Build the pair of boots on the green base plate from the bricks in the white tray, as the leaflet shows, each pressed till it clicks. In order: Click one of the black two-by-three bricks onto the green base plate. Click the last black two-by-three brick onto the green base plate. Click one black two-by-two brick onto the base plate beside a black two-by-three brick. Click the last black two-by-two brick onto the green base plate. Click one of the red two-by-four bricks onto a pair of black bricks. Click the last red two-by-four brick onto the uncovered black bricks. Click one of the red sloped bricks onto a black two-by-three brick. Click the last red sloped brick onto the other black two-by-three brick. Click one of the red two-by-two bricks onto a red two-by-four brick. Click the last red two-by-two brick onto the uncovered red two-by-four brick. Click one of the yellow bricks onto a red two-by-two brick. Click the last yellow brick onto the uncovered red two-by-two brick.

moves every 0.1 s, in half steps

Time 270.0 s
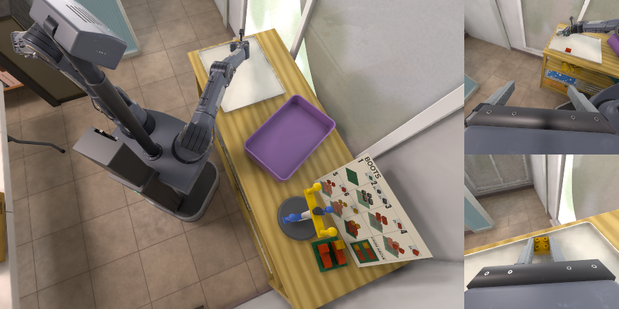C569 R515785546488553584599500514030e494719432 L347713457562562549563500422110e368638392

hold
R500476496
R500454496
R500436494
R504438488
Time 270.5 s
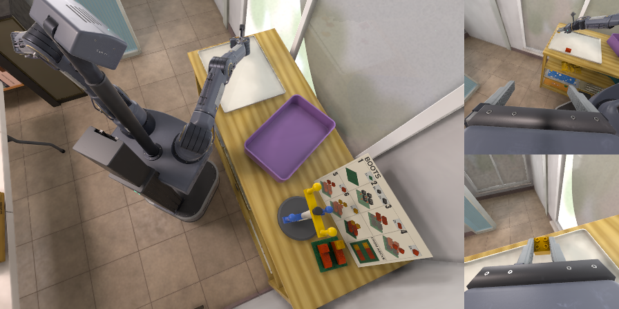C569 R515776545488553584599500514030e493712432 L347713457562562549563500422110e368638392

R517438477
R534438459
R559432432498502500500
R576428407496504500500
R585432385496504500500
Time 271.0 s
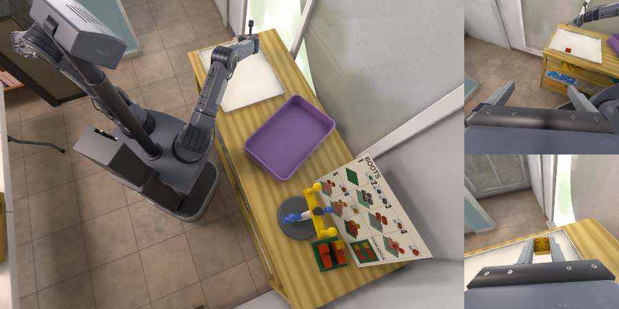C569 R528759530490554584599500512030e497691425 L347713457562562549563500422110e368638392

R587436373496504500500
R586442363498506500500
R578448361498508500500
R576454353498510500500
R570460351498508500500
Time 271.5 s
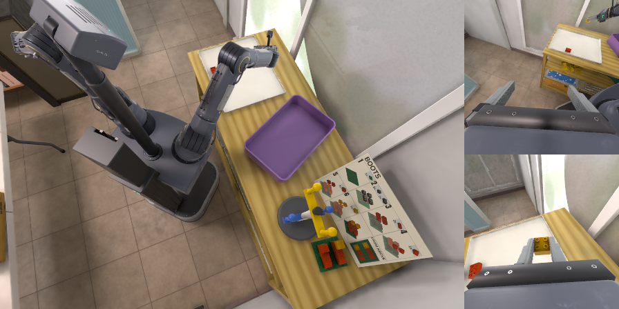C569 R548746495496555583600500505030e506667404 L347713457562562549563500422110e368638392

R568464349498510500500
R564466346500512500500
R558470342500514500500
R553474340500514500500
R549474338500516500500
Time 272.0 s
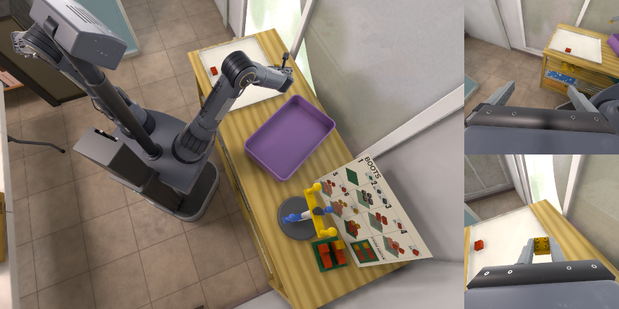C569 R563738456505555583600500494030e509654381 L347713457562562549563500422110e368638392

R543476340500516500500e491468418
R539476333502518500500e485470417
R533476335502520500500
R525476335502522500500
R519476331502524500500
